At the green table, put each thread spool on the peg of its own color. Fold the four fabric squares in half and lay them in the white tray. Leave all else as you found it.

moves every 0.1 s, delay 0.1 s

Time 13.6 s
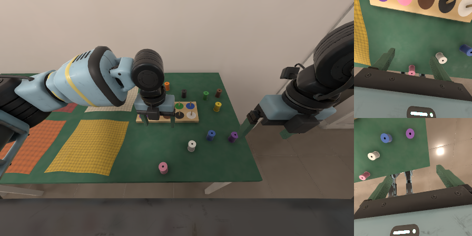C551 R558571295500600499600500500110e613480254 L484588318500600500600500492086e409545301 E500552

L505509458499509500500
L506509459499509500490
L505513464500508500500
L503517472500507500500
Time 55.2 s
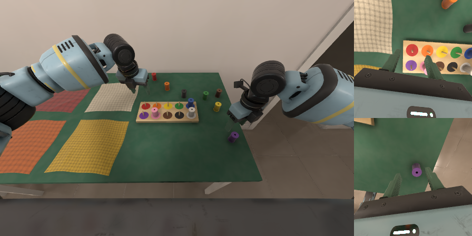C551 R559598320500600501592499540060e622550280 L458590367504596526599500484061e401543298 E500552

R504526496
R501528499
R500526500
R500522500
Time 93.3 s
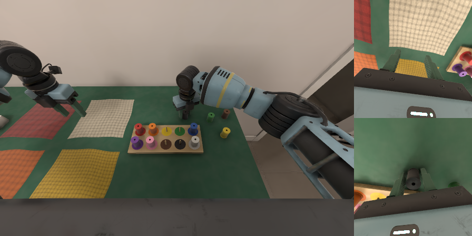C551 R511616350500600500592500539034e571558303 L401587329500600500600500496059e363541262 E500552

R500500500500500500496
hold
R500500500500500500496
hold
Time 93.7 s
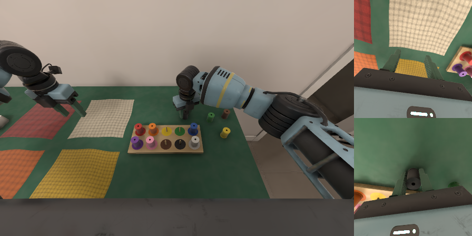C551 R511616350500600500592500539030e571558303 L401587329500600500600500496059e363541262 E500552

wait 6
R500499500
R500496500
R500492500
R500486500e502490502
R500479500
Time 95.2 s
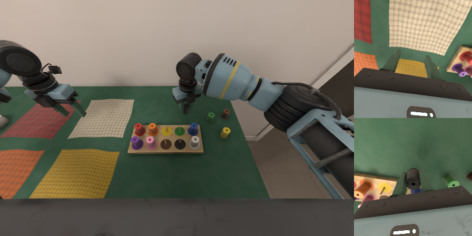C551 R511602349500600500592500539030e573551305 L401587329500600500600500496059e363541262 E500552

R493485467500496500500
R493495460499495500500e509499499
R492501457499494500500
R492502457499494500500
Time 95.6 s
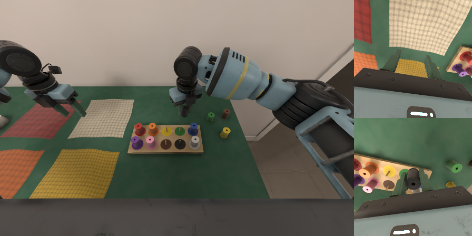C551 R508595336500600501590500544030e577549304 L401587329500600500600500496059e363541262 E500552

R493502461499495500500
R493501466499496500500
R494501472500497500500
R495501477500497500500
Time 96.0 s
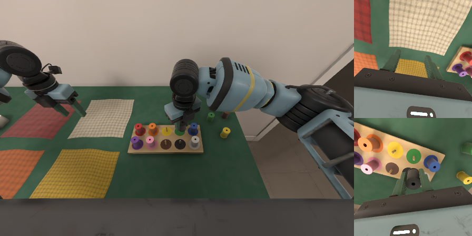C551 R505596319500600500586500551030e579552303 L401587329500600500600500496059e363541262 E500552

R497501484
R498501490499499500500
R499500495
hold
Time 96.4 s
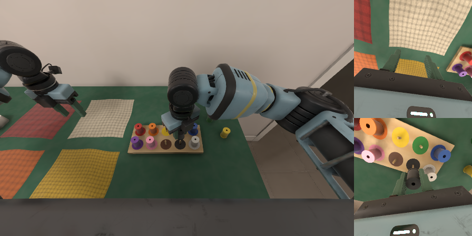C551 R503596311500600500584500554030e579553303 L401587329500600500600500496059e363541262 E500552

hold
hold
R500502500
R500505500e500498500
R500508501
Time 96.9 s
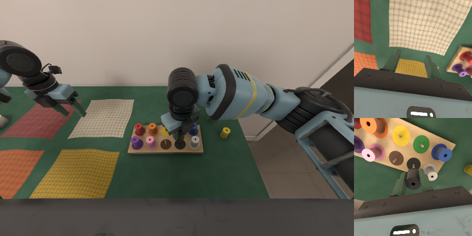C551 R503596311500600500584500554030e579553303 L401587329500600500600500496059e363541262 E500552

R500509501
R501510500
R500508500
R500507500
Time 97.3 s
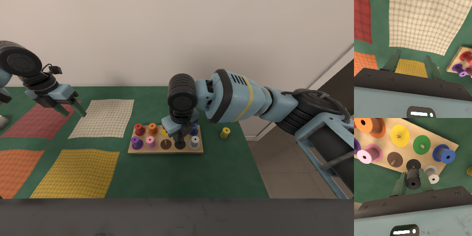C551 R503600311500600500584500554030e579554303 L401587329500600500600500496059e363541262 E500552

R500506500
R500506501
R500506500
R500506500
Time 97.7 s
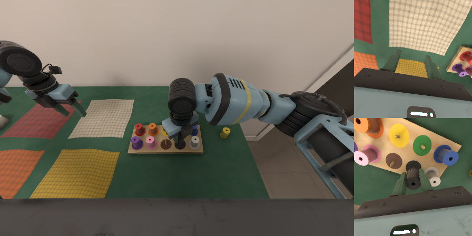C551 R503603311500600500584500554030e579556303 L401587329500600500600500496059e363541262 E500552

R500507500
R500508500
R500509500
R500510500
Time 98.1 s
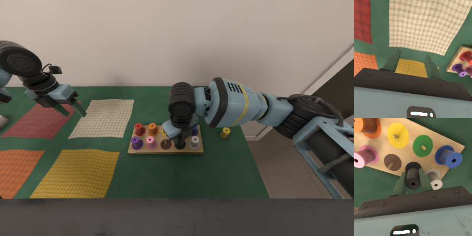C551 R503606311500600500584500554030e579557302 L401587329500600500600500496059e363541262 E500552

R500511500
R500509500
R500506500
hold
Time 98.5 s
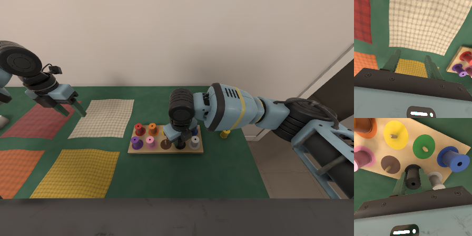C551 R503611311500600500584500554030e579560302 L401587329500600500600500496059e363541262 E500552

hold
hold
R500500500500500500515
hold
hold
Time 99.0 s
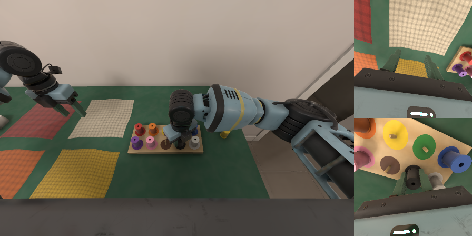C551 R503612311500600500584500554030e579560302 L401587329500600500600500496059e363541262 E500552

hold
R500498500
R500495500
R500489500
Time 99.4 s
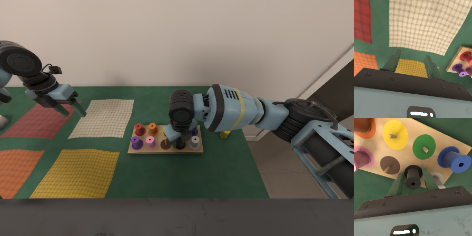C551 R503611311500600500584500554045e579560302 L401587329500600500600500496059e363541262 E500552

R500483500
R501478500
R501473500
R507473502500501499503
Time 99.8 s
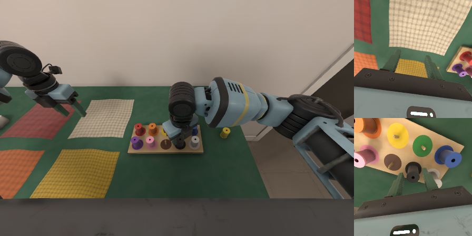C551 R503606311500600500584500554045e579557302 L401587329500600500600500496059e363541262 E500552

R517477504500502500500e515486499
R528485507500504500505e527490495
R537494509500505500500e533495491
R541499510500506500508e536498488
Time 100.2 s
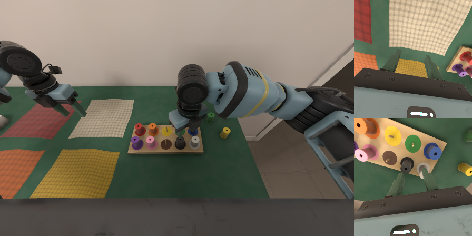C551 R509595312500600500585500552045e586551302 L401587330500600500600500496059e363541262 E500552

R541500511500507500500e535498486
R541500511500506500503
R542500511500506500500
R542501510500506499503
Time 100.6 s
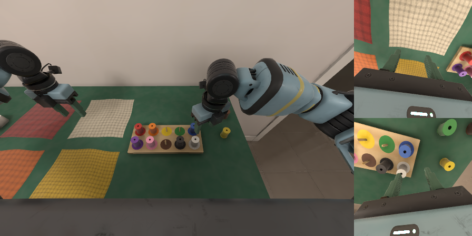C551 R526594317500600500590500544056e602550296 L401587329500600500600500496059e363541262 E500552

R541502510500506499500
R537504509500506500500
R531509508500506500500
R523516506500504500500
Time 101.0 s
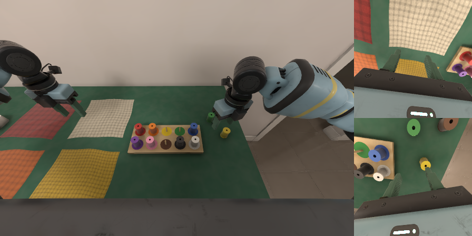C551 R547595321500600500594500534059e614550287 L401587329500600500600500496059e363541262 E500552

R514522504
R507525502500500499503
R502527501e502506497
R500525500500500500500e500507498
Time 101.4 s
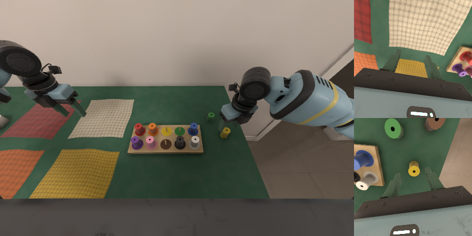C551 R553602323500600500595500531059e618554283 L401587329500600500600500496059e363541262 E500552

R500522500
R500518500
R500512500
R500507500
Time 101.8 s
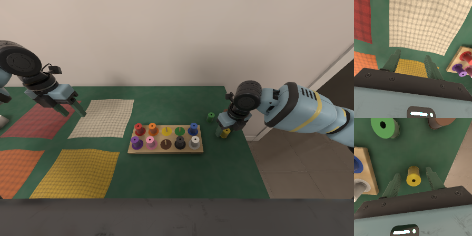C551 R554613323500600500595500531062e618557282 L401587329500600500600500496059e363541262 E500552

hold
hold
hold
R500500500500500500496
hold
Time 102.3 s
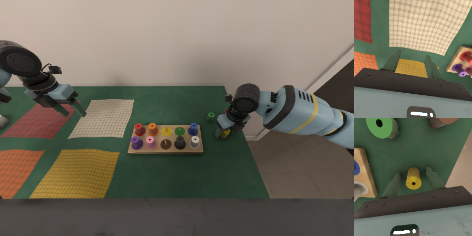C551 R554616323500600500595500531062e618558282 L401587329500600500600500496059e363541262 E500552

R500500500500500500496
R500500500500500500496
hold
R500500500500500500496
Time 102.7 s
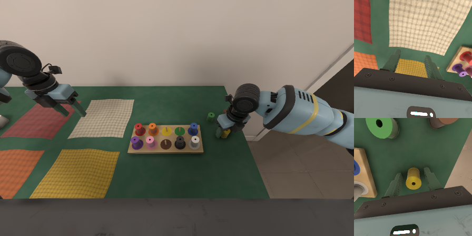C551 R554616323500600500595500531054e618558282 L401587329500600500600500496059e363541262 E500552

hold
R500500500500500500496
hold
R500500500500500500496
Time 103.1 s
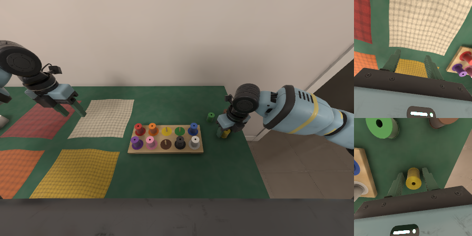C551 R554616323500600500595500531046e618558282 L401587329500600500600500496059e363541262 E500552

hold
R500500500500500500496
hold
R500500500500500500496
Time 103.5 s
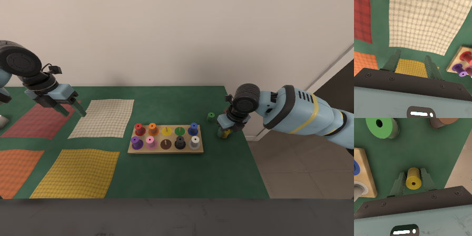C551 R554616323500600500595500531038e618558282 L401587329500600500600500496059e363541262 E500552

hold
R500500500500500500496
hold
R500500500500500500496
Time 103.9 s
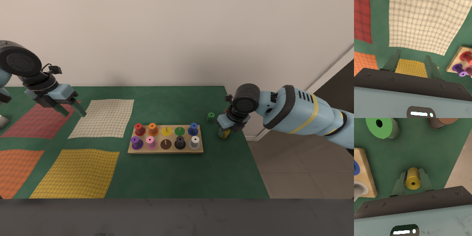C551 R554616323500600500595500531030e618558282 L401587329500600500600500496059e363541262 E500552

hold
R500500500500500500496
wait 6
R500498500
R500495500
R500489500
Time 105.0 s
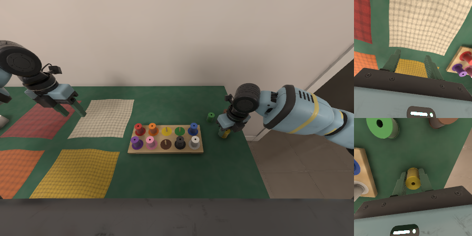C551 R554615323500600500595500531029e618558282 L401587329500600500600500496059e363541262 E500552

R500483500
R500477500
R499472500
R495468500
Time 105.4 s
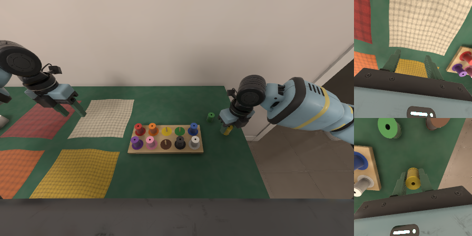C551 R554608323500600500595500531029e619555282 L401587329500600500600500496059e363541262 E500552

R487468500499499500500e492485511
R477475501499497500500e483488517
R466487502500496500500e474495521
R459496502500495500500e469499522
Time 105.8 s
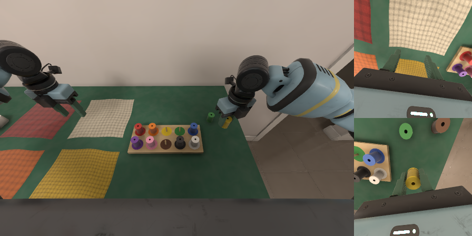C551 R546594324500600500594500533029e615550287 L401587329500600500600500496059e363541262 E500552

R457500502500495500500
R457502502501495500500
R457502502501495500500
R457501502500495500500
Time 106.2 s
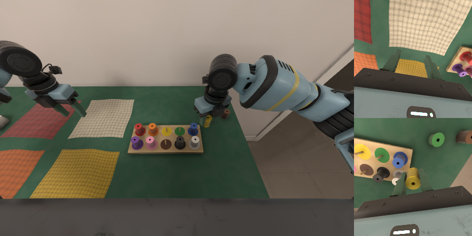C551 R527595325500600500591500541029e600550297 L401587329500600500600500496059e363541262 E500552

R457502502500495501500
R458502502500495501500
R458502502500495500500e462496510
R460501502501496500500
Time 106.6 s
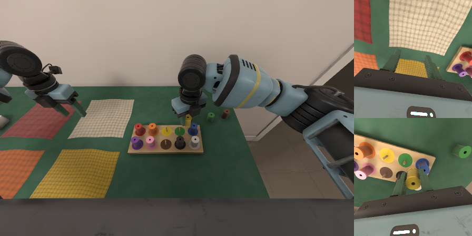C551 R511595325500600499588500547029e583551303 L401587329500600500600500496059e363541262 E500552

R464501502501496500500
R469501502500496501500
R475501501500497501500
R482501501
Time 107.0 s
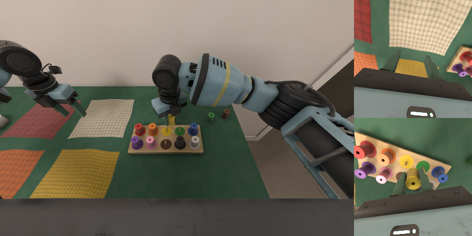C551 R493596327500600500585500553029e567550305 L401587329500600500600500496059e363541262 E500552

R488500500500499500500
R493500500
R497500500
hold
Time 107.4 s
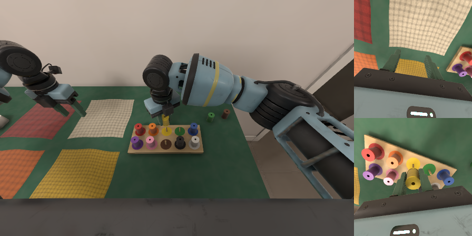C551 R488596327500600500584500554029e561550305 L401587329500600500600500496059e363541262 E500552

hold
R500502500
R500505500
R501508500
R501509500
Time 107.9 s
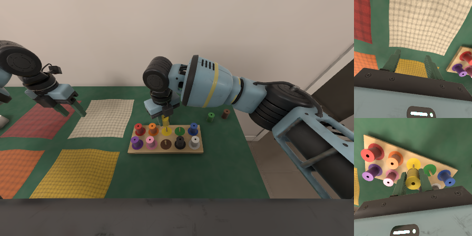C551 R488598327500600500584500554029e561550305 L401587329500600500600500496059e363541262 E500552

R501509500
R500508500
R500507500
R500506500
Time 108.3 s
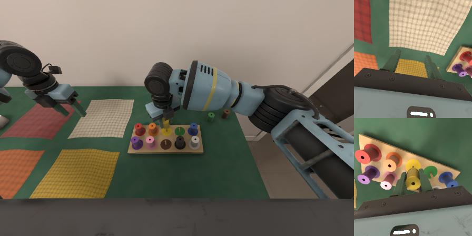C551 R489601327500600500584500554029e562553305 L401587329500600500600500496059e363541262 E500552

R500506500
R500506500
R500506500
R500507500
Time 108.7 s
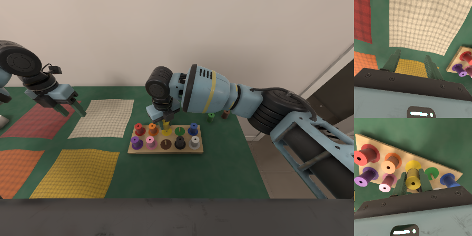C551 R488604327500600500584500554029e562554305 L401587329500600500600500496059e363541262 E500552

R500508500
R500510500
R500511500
R500510500
